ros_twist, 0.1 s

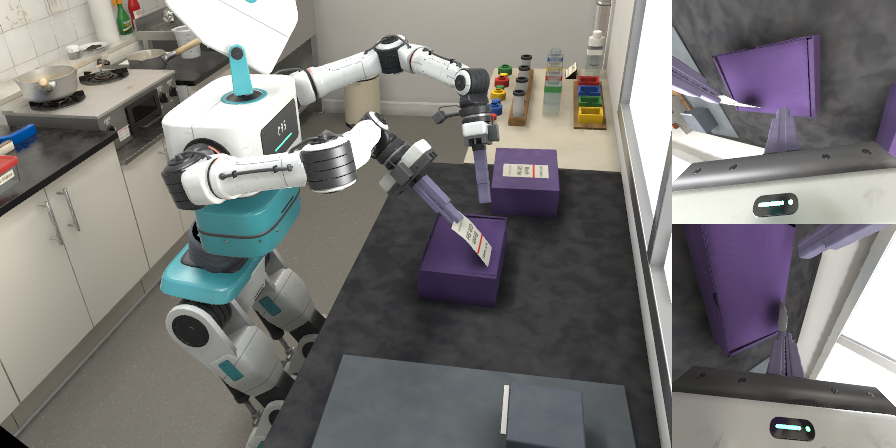R 535 -55 164, 74 -28 -62, 64 -1 77, 0. L 584 78 145, 18 -42 -89, 5 91 -42, 0. Base. Camera 674 -1188 832, -29 81 -51, 95 29 -8

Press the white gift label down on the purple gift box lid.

right_twist: {linear: {x: -0.058, y: 0.094, z: -0.095}, angular: {x: 0.00, y: 0.00, z: 0.00}}
right_gripper: {position: 0.000}
left_twist: {linear: {x: 0.038, y: -0.181, z: -0.040}, angular: {x: -0.22, y: 0.30, z: -0.10}}
left_gripper: {position: 0.000}
cmd_vel: {linear: {x: 0.000, y: 0.000}, angular: {z: 0.00}}
